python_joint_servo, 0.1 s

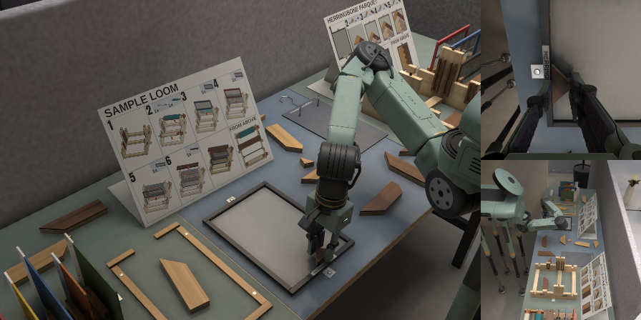R joints 21 108 -76 142 -68 84 33, 389 232 856, 0 0 -100, 100 0 0, 25. Torso joints 586. Base. Camera -23 865 1677, 58 -54 -62, -68 -73 0
arm.servo_j([0.364, 1.892, -1.320, 2.485, -1.183, 1.464, 0.572])
arm.gripper.move(0.025)
torso.move(0.586)
base.move(0.000, 0.000, 0.000)

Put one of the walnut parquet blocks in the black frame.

arm.gripper.move(0.038)
